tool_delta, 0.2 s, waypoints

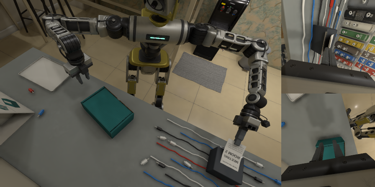R -235 568 453, 0 100 0, 65 0 76, 30. L 478 615 173, -40 50 -77, -23 -87 -44, 0. Base. Camera 1579, 7 83 56, 100 -8 0

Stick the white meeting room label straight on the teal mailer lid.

R499500500 L488525477500500500500
